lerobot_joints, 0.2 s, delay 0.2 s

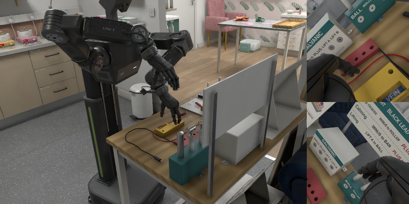R joints -17 133 26 115 100 -49 50, 504 -264 1129, 0 0 -100, 100 0 0, 81, tips 13 -10 103, 18 89 104, 3 90 105, -11 90 102, -24 88 86. L joints 98 -6 -109 94 58 -70 97, 458 -163 918, -1 0 -100, -97 24 1, 81, tips 13 9 104, 20 -84 106, 5 -87 105, -8 -33 55, -17 -32 50. Torso joints 700. Base. Camera 970 -1052 1495, -50 75 -43, 85 53 -6
{"right_j1.pos": -17.3, "right_j2.pos": 132.8, "right_j3.pos": 25.9, "right_j4.pos": 114.9, "right_j5.pos": 99.9, "right_j6.pos": -48.7, "right_j7.pos": 50.4, "right_grip.pos": 100, "right_thumb_x.pos": 12.5, "right_thumb_y.pos": -10.3, "right_thumb_z.pos": 103.3, "right_index_x.pos": 17.8, "right_index_y.pos": 89.0, "right_index_z.pos": 104.3, "right_middle_x.pos": 3.3, "right_middle_y.pos": 89.6, "right_middle_z.pos": 105.3, "right_ring_x.pos": -10.6, "right_ring_y.pos": 89.9, "right_ring_z.pos": 102.2, "right_little_x.pos": -23.7, "right_little_y.pos": 87.8, "right_little_z.pos": 85.8, "left_j1.pos": 97.7, "left_j2.pos": -6.0, "left_j3.pos": -108.6, "left_j4.pos": 93.7, "left_j5.pos": 57.8, "left_j6.pos": -70.3, "left_j7.pos": 96.7, "left_grip.pos": 100, "left_thumb_x.pos": 12.7, "left_thumb_y.pos": 8.6, "left_thumb_z.pos": 103.8, "left_index_x.pos": 19.5, "left_index_y.pos": -83.8, "left_index_z.pos": 106.0, "left_middle_x.pos": 5.2, "left_middle_y.pos": -87.4, "left_middle_z.pos": 105.3, "left_ring_x.pos": -8.5, "left_ring_y.pos": -33.4, "left_ring_z.pos": 55.3, "left_little_x.pos": -17.5, "left_little_y.pos": -32.3, "left_little_z.pos": 49.9, "t1.pos": 699.5, "forward.pos": 0.0, "left.pos": 0.0, "turn_left.pos": 0.0}

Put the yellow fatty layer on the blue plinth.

{"right_j1.pos": -17.3, "right_j2.pos": 132.8, "right_j3.pos": 25.9, "right_j4.pos": 114.9, "right_j5.pos": 100.1, "right_j6.pos": -48.8, "right_j7.pos": 50.2, "right_grip.pos": 100, "right_thumb_x.pos": 12.5, "right_thumb_y.pos": -10.3, "right_thumb_z.pos": 103.3, "right_index_x.pos": 17.8, "right_index_y.pos": 89.0, "right_index_z.pos": 104.3, "right_middle_x.pos": 3.3, "right_middle_y.pos": 89.6, "right_middle_z.pos": 105.3, "right_ring_x.pos": -10.6, "right_ring_y.pos": 89.9, "right_ring_z.pos": 102.2, "right_little_x.pos": -23.7, "right_little_y.pos": 87.8, "right_little_z.pos": 85.8, "left_j1.pos": 95.6, "left_j2.pos": -6.5, "left_j3.pos": -108.0, "left_j4.pos": 92.8, "left_j5.pos": 55.7, "left_j6.pos": -71.1, "left_j7.pos": 96.7, "left_grip.pos": 100, "left_thumb_x.pos": 12.8, "left_thumb_y.pos": 8.7, "left_thumb_z.pos": 104.2, "left_index_x.pos": 19.7, "left_index_y.pos": -86.7, "left_index_z.pos": 105.4, "left_middle_x.pos": 5.3, "left_middle_y.pos": -87.4, "left_middle_z.pos": 105.2, "left_ring_x.pos": -8.6, "left_ring_y.pos": -33.5, "left_ring_z.pos": 55.1, "left_little_x.pos": -17.1, "left_little_y.pos": -32.2, "left_little_z.pos": 49.9, "t1.pos": 698.8, "forward.pos": 0.0, "left.pos": 0.1, "turn_left.pos": 0.0}
